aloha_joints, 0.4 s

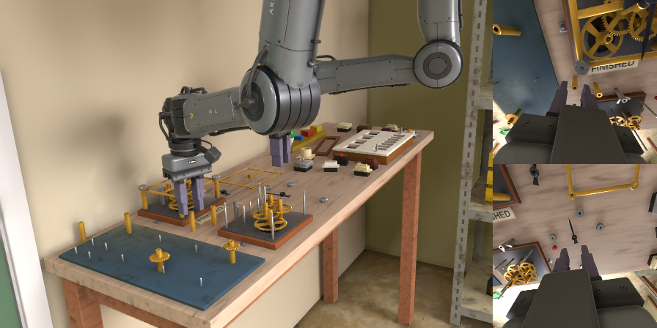R joints -11 2 -12 101 8 -90 3, 360 -188 89, 0 0 -100, 1 -100 0, 26. L joints 6 -1 -22 77 -13 -83 14, 429 88 52, 0 0 -100, -34 -94 0, 29. Torso joints 652. Base. Camera -260 836 455, 55 -78 -30, -82 -56 -6
[0.108, -0.011, -0.376, 1.353, -0.222, -1.454, 0.244, 0.31, -0.193, 0.038, -0.206, 1.770, 0.145, -1.574, 0.055, 0.27, 0.652, 0.000, 0.000, 0.000]

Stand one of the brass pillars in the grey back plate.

[0.122, -0.009, -0.390, 1.295, -0.212, -1.408, 0.246, 0.00, -0.193, 0.038, -0.206, 1.770, 0.145, -1.574, 0.055, 0.27, 0.652, 0.000, 0.000, 0.000]
